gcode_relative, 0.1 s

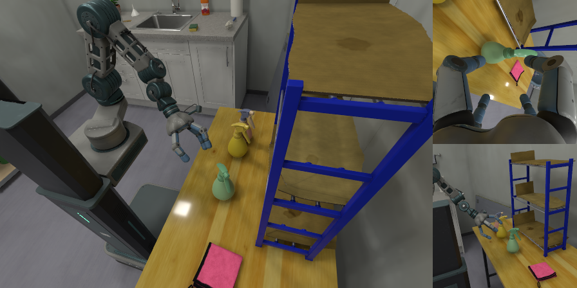R 74 -373 191, -44 -62 -65, -88 16 45, 108, tips 0 -63 157, 64 0 158, 0 64 158, -64 0 158. Camera -381 -637 771, 64 25 -73, 29 -95 -7

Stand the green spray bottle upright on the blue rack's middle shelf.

G91 G1 X1.0 Y-2.9 Z-19.6 A2.2 B0.3 C3.3 S108.3
